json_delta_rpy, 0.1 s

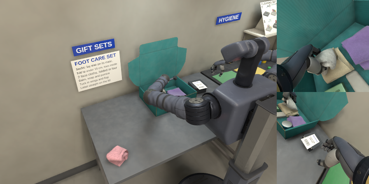R 534 -387 1003, 0 0 -100, 94 33 0, 40, tips 15 19 124, 21 74 125, 4 74 125, -12 75 122, -28 77 109. L 686 46 864, -2 1 -100, -100 6 2, 20, tips 15 -30 124, 21 -66 126, 4 -65 125, -13 -61 122, -28 -63 109. Base. Camera -423 731 1809, 74 -33 -58, -43 -90 -3

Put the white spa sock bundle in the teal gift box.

{"left": {"position": {"x": -0.1, "y": 0.0, "z": -4.1}, "grip": 0.20}}
